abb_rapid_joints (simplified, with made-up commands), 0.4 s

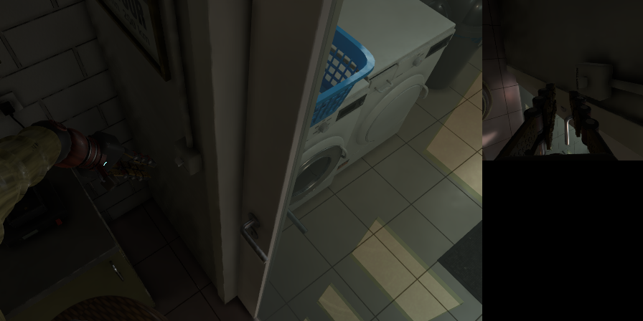R joints -45 -29 52 110 -48 43 11, 425 195 1257, 52 -20 -83, 77 -30 56, 20. Torso joints 421. Camera 102 -267 2096, 47 28 -84, 54 -84 2
MoveAbsJ [-44.7,-28.7,51.8,109.5,-48.3,42.7,11.1], v10, fine, tool0;
g_MoveTo 20.3;
Set_torso [420.8];

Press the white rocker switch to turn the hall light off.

MoveAbsJ [-50.1,-30.6,50.1,111.3,-45.2,47.0,12.6], v100, fine, tool0;
g_MoveTo 73.5;
